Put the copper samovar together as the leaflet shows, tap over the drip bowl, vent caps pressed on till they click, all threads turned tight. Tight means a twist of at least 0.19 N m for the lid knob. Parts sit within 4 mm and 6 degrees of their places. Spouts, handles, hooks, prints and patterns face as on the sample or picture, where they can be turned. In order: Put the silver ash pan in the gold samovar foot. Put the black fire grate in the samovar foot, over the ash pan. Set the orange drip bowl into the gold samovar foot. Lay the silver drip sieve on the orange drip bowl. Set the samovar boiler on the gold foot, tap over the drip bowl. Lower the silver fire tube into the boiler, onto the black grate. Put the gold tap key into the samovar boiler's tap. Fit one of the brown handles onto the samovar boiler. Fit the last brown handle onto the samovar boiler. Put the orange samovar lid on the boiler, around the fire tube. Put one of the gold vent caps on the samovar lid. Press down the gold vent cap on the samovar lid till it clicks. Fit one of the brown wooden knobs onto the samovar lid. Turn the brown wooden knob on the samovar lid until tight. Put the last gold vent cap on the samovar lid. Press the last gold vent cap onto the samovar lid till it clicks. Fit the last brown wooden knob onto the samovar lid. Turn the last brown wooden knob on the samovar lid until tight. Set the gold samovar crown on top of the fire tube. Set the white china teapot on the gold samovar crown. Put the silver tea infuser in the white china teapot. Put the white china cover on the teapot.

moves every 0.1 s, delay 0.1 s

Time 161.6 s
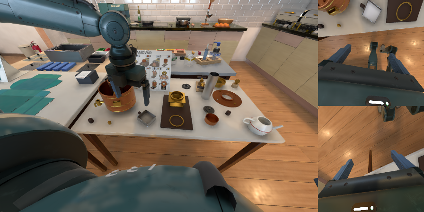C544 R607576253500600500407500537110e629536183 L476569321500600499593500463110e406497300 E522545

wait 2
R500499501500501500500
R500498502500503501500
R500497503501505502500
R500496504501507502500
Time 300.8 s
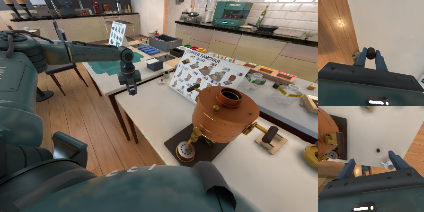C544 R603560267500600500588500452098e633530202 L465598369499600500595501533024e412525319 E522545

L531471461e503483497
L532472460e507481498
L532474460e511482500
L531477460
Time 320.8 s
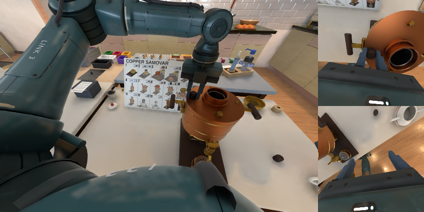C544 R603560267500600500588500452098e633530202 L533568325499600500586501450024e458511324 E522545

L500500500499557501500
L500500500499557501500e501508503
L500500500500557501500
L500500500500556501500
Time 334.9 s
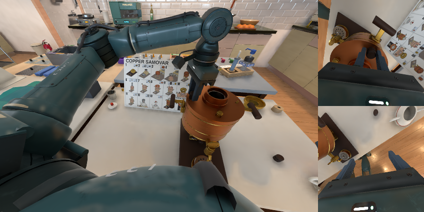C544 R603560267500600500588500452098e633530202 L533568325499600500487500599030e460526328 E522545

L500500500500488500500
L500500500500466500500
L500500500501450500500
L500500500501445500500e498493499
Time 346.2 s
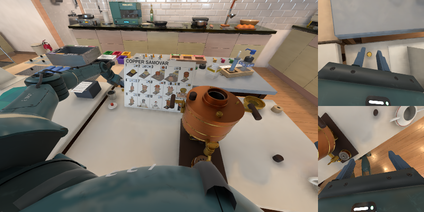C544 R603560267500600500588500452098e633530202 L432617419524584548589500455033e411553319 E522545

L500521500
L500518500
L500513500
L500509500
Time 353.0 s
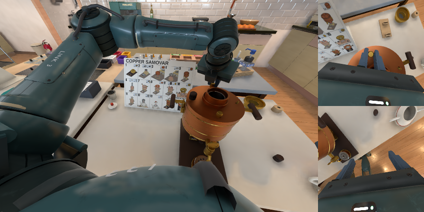C544 R603560267500600500588500452098e633530202 L558565342536584541575500434017e464516325 E522545

L500506500
hold
hold
L500501499
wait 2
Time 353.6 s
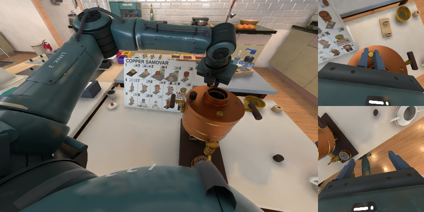C544 R603560267500600500588500452098e633530202 L558567342536584541575500434017e464518326 E522545

L500501500500500501510
L500501500500500501506
hold
hold
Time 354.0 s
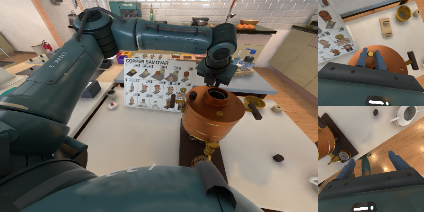C544 R603560267500600500588500452098e633530202 L558567342535584541575501434023e464518326 E522545

L500497500
L500492501
L501488501
L501489501
L500493500
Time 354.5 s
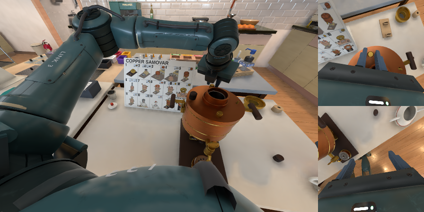C544 R603560267500600500588500452098e633530202 L559564342535584541575501434023e464517325 E522545

hold
L500499500500500499500
L500500500500500499484
L500500500
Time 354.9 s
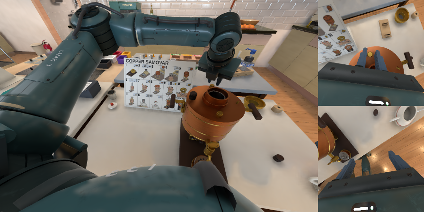C544 R603560267500600500588500452098e633530202 L559562342536584541575500434023e464516325 E522545

hold
hold
hold
hold
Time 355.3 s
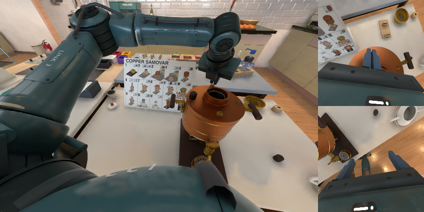C544 R603560267500600500588500452098e633530202 L559562342536584541575500434003e464516325 E522545

hold
L500503500
L500506500
L500506500
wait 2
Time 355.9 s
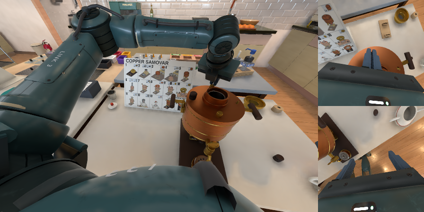C544 R603560267500600500588500452098e633530202 L559564342536584541575500434003e464517325 E522545

L500506501
L501509502
L501512502
L502514502
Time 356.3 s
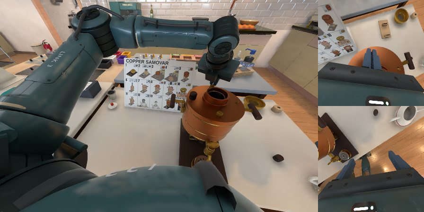C544 R603560267500600500588500452098e633530202 L559564342536583541575500434003e464517326 E522545

hold
hold
L501516502
L502517502
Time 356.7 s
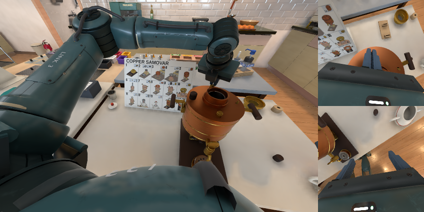C544 R603560267500600501588500452098e633530202 L559564342537583542575500434003e464517326 E522545

L502517502
hold
hold
R505503504500496500500 L501510501
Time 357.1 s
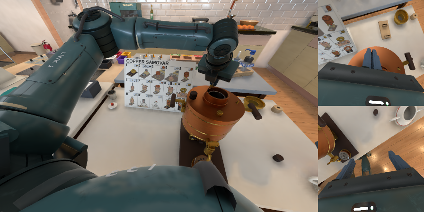C544 R603560267500600501588500452098e633530202 L559564343537583542575500434003e464518326 E522545

R510507508500492500500 L501503501499500501500
R515517512500488500500 L501492502500500500500
R518526515500484500460 L498481501e496489497
R518530515500482500460 L482475498497504503500e484486498
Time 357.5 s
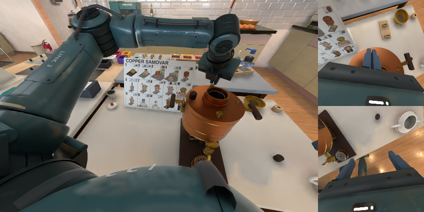C545 R609566271500600500595500467097e633532202 L558560342536583542575500434003e463515325 E522545

R519531515501481500460 L465476495493507507524
R518532515501481500460 L453484495491509509500
R518533514500482500465 L448492494491510509500
R518533514500482499500 L446497493491510510500
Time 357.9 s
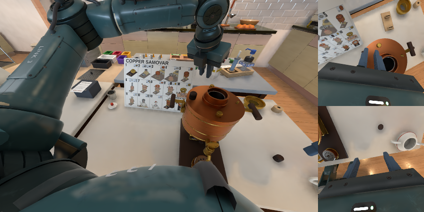C544 R616580278499600500600501494061e634535204 L541553340531591528566500425026e449513325 E522545

R518533514501481499500 L445500493491509511500e463502498
R517534514501481500500 L445502494491509511500e464502496
R517534513501482500500 L444504494492510511500
R516533513500482499500 L445506494493510512500
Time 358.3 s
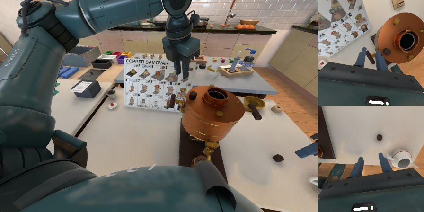C544 R623593283499600500598501518044e634537207 L521553338521597515557500418027e437514325 E522545

R516534513500481499500 L445508494493509512500
R515535513501481500500 L448511495493509512500
R514533511501483500500e501505513 L455514495494508511500
R511527508500486500500 L467515496496506509500
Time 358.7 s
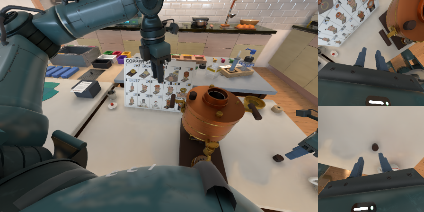C544 R630609289499600500588501547044e634541214 L496557336505600502544500410027e421519322 E522545

R507520505500490499500 L481514498497504506500
R503512503501494500500 L491509499
hold
hold
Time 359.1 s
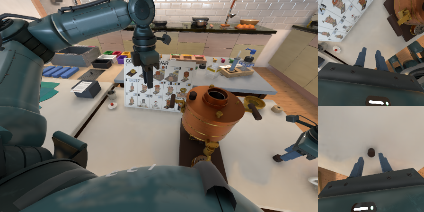C544 R632615290499600501583500555044e634542217 L491561335500600500540500408027e419521321 E522545

hold
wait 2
R500504499
R501509499499500499500
R501516499
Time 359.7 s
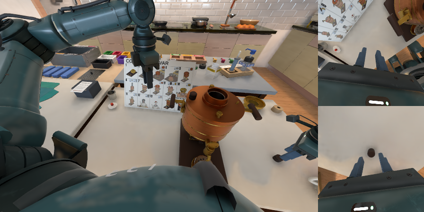C544 R632616290499600501583500555044e634543217 L491561335500600500540500409027e419521321 E522545

R500520500
R500519500
R500514500
R500510500
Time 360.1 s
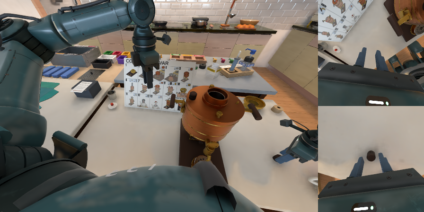C544 R632623290500600500583500555044e633545219 L491561335500600500540500409027e419521321 E522545

R500507500
R500504500
hold
hold
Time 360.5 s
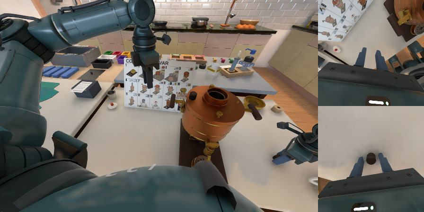C544 R632626290500600500583500555044e633546219 L491561335500600500540500409027e419521321 E522545

R500500500500500500469
hold
hold
hold
hold
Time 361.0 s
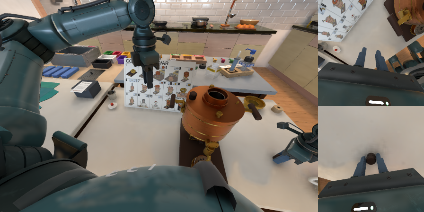C544 R632626290500600500583500555025e633546219 L491561335500600500540500409027e419521321 E522545

hold
hold
hold
R500492499500499500500
R501483498500497500500
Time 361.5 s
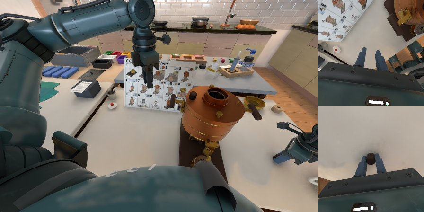C544 R632626290500600500583500555025e633546219 L491561335500600500540500409027e419521321 E522545

R503473494500492500500 L500500500
R506468488500487500500
R508465484500485500500
R509465483500484500500
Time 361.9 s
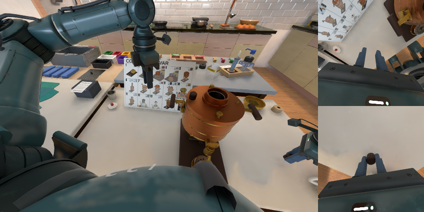C544 R634614287500600501575499566024e634543214 L491561335500600500540500409027e419521321 E522545

R509466483500483500500
R509470483499484500500
R508477485499487500500
R506486489499491500500
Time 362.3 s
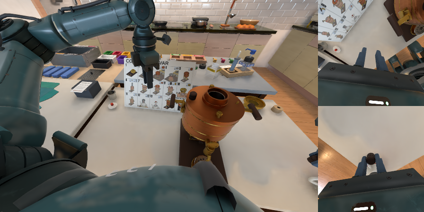C544 R639599279501600500555499583024e634540203 L491561335500600500540500409027e419521321 E522545

R503494494
R501498498500499500500
hold
hold
B500499502
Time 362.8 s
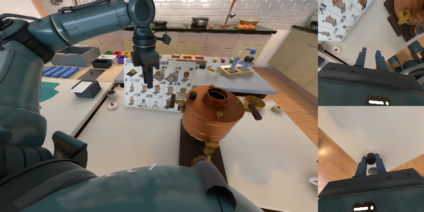C544 R639597277501600500552500585024e633540201 L491561335500600500540500409027e419521321 E522545

B499495509
B498490518
B496485528
B495480537
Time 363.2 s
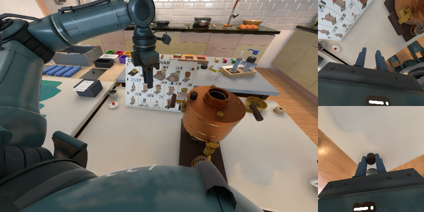C544 R639597277501600500552500585024e634540203 L491561335500600500540500409027e418521319 E522545

B495476545
B495472552
B494469558
B493465564
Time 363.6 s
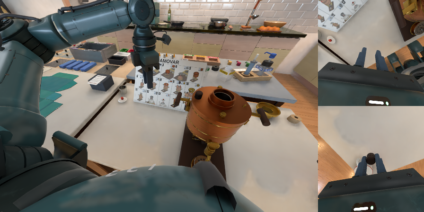C544 R639598277501600500552500585024e635540203 L491561335500600500540500409027e418521318 E522545

B493463567
B493462570
B494462571
B494462571
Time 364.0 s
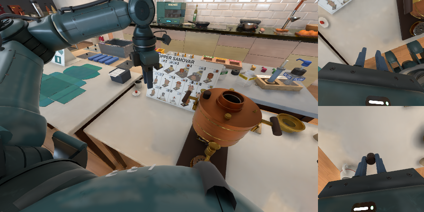C544 R639598277501600500552500585024e636540204 L491561335500600500540500409027e417521318 E522545

B493463569
B493465566
B494467562
B495470556
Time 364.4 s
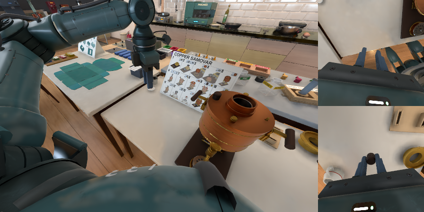C544 R639598277501600500552500585024e633540202 L491561335500600500540500409027e419521321 E522545

B495473550
B495478542
B496482534
B497487524
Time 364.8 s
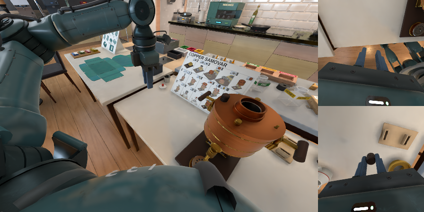C544 R639598277501600500552500585024e633540202 L491561335500600500540500409027e418521321 E522545

B498492515
hold
hold
hold
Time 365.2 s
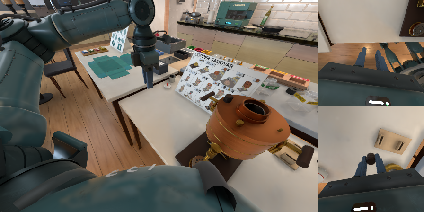C544 R639598277501600500552500585024e633540202 L491561335500600500540500409027e419521321 E522545

hold
hold
E490500
E465498
E431497
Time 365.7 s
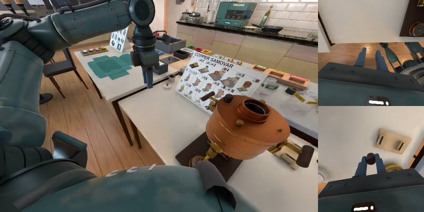C544 R638598280501600500551500586024e634540204 L489561335500600500542500409027e417521319 E521545

E401496
E385495
E388495
E410496
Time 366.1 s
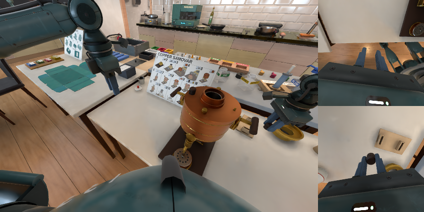C543 R607598329501600500513500599024e632540258 L448562321500600500574500433027e387521279 E498544

E445498
hold
hold
hold
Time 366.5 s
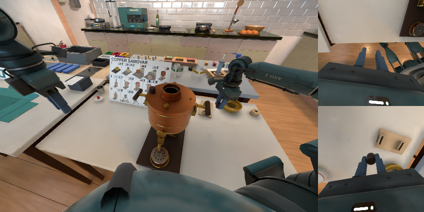C543 R579598351500600501489500599024e621540288 L427562306500600500588500453027e378522250 E484543

hold
hold
hold
R497491498500496500500
R493481496500491500500
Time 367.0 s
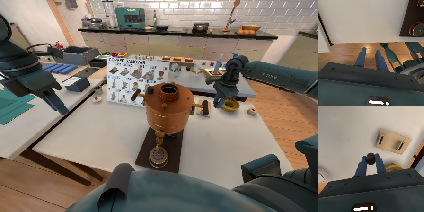C543 R578598352500600500487500599024e620540289 L426562305500600500589500454027e378522249 E483543

R486472493500486500500
R479468491500482500500
R475466489500480500500
R474467488500480500500
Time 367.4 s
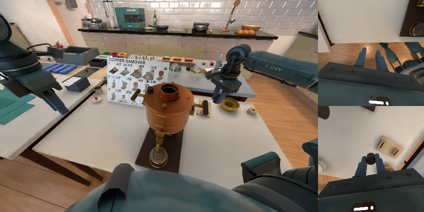C543 R570584348500600501462499592024e619538291 L426562305500600500589500454027e378522249 E483543

R473468488499481500500
R472469488499481500500
R470470487500480500500
R470471486500480500500
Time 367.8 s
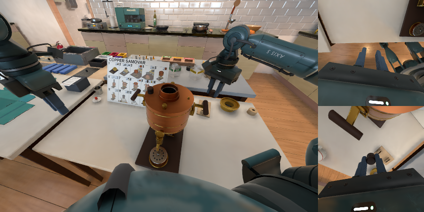C543 R559572343500600501440499580024e616535295 L426562305500600500589500454027e378522249 E483543

R469472486500480500500e484483515
R468474486499481500500
R466476485499481500500
R465481484500481500500
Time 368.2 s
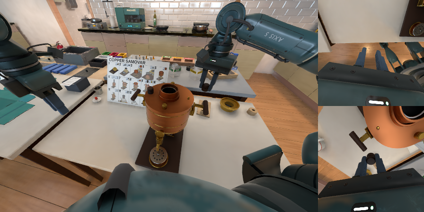C543 R544559336500600501417500556024e608528303 L426562305500600500589500454027e378522249 E483543

R465491484500480500500
R467502485500481500500
R478513490499485501500
R489518495499489501500
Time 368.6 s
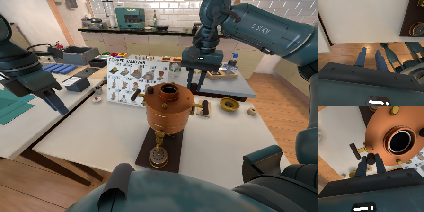C543 R532558330501600501406500534024e601525308 L426562305500600500589500454027e378522249 E483543

R497513499500494501500
R500505500
hold
hold
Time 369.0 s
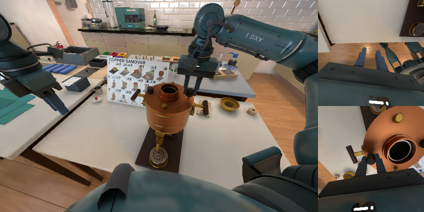C543 R530562330500600501404499527024e601527309 L426562305500600500589500454027e378522249 E483543

R500501501
R501503501
R501505500
R500506500
R500506500
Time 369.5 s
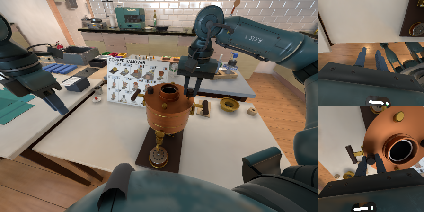C543 R530564330500600501404499527024e601528309 L426562305500600500589500454027e378522249 E483543

R500507500
R500506500
R500504500
hold
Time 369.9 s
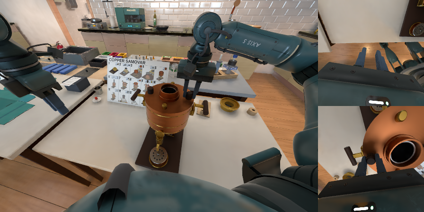C543 R530566330500600501404500527025e601529309 L426562305500600500589500454027e378522249 E483543

hold
R500501500500522500500e500496499
R500501500500544500500
R500501501500554500500
